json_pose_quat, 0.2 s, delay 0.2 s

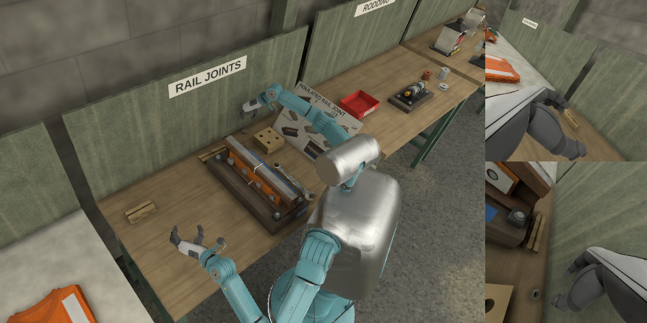R 706 -405 132, 14 -20 -97, 81 58 0, 23, tips 15 20 124, 15 74 125, 6 43 74. L 548 332 182, 62 -74 -26, -76 -65 0, 71, tips 15 -4 125, 23 -89 125, 7 -90 126. Base. Camera 102 872 1329, 29 -61 -74, -86 -51 8
{"right": {"position": [0.706, -0.405, 0.132], "rotation": [0.112, 0.453, 0.883, -0.058], "gripper": 0.023, "thumb": [0.015, 0.020, 0.124], "index": [0.015, 0.074, 0.125], "middle": [0.006, 0.043, 0.074]}, "left": {"position": [0.548, 0.332, 0.182], "rotation": [0.254, 0.720, -0.335, 0.552], "gripper": 0.071, "thumb": [0.015, -0.004, 0.125], "index": [0.023, -0.089, 0.125], "middle": [0.007, -0.090, 0.126]}, "base": [0.000, 0.000, 0.000]}

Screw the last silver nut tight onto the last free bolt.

{"right": {"position": [0.723, -0.420, 0.068], "rotation": [0.155, 0.434, 0.884, -0.076], "gripper": 0.024, "middle": [0.006, 0.044, 0.073]}, "left": {"middle": [0.007, -0.091, 0.126]}}
